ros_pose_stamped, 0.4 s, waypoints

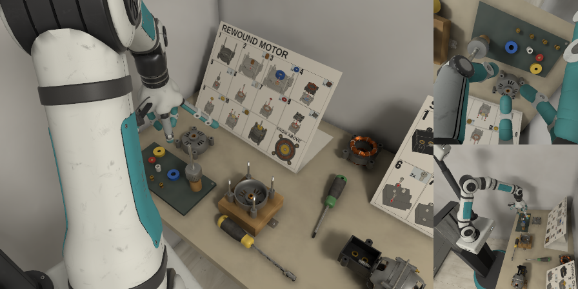R 338 425 200, 1 -1 -100, 37 93 0, 40, tips 0 -28 146, 110 -36 132, 17 23 146, -16 23 147, -113 -37 129. Base. Camera 70 -178 817, 39 57 -73, 79 -61 -6
pose: {position: {x: 0.3379, y: 0.4247, z: 0.2003}, orientation: {x: 0.190, y: 0.982, z: -0.002, w: 0.003}}
gripper: {position: 0.0405}
thumb: {thumb_x: 0.0000, thumb_y: -0.0283, thumb_z: 0.1463}
index: {index_x: 0.1099, index_y: -0.0357, index_z: 0.1319}
middle: {middle_x: 0.0169, middle_y: 0.0226, middle_z: 0.1462}
ring: {ring_x: -0.0164, ring_y: 0.0229, ring_z: 0.1468}
little: {little_x: -0.1128, little_y: -0.0368, little_z: 0.1292}
base: {forward: 0.0000, left: 0.0000, turn_left: 0.000}

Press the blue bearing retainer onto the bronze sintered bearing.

pose: {position: {x: 0.3323, y: 0.4371, z: 0.1307}, orientation: {x: 0.224, y: 0.975, z: 0.001, w: 0.001}}
gripper: {position: 0.0406}
thumb: {thumb_x: 0.0000, thumb_y: -0.0284, thumb_z: 0.1463}
index: {index_x: 0.1139, index_y: -0.0366, index_z: 0.1280}
middle: {middle_x: 0.0165, middle_y: 0.0224, middle_z: 0.1463}
ring: {ring_x: -0.0163, ring_y: 0.0224, ring_z: 0.1465}
little: {little_x: -0.1128, little_y: -0.0364, little_z: 0.1292}
